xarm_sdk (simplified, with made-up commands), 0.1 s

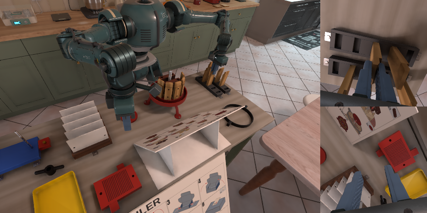R 550 -429 287, 0 0 -100, 89 -45 0, 36. L 397 273 124, 0 1 -100, -99 13 0, 8. Base. Camera 845 -563 677, -52 47 -71, 62 78 6
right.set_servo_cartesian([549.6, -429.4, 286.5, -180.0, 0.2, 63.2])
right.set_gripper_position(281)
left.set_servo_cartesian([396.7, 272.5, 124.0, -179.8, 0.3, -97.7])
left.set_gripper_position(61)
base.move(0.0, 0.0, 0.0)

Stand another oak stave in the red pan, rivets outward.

right.set_servo_cartesian([549.5, -429.6, 286.6, -179.9, 0.2, 63.2])
left.set_servo_cartesian([396.7, 272.5, 130.5, -179.8, 0.3, -97.7])
left.set_gripper_position(0)
base.move(-0.1, -0.2, 0.0)
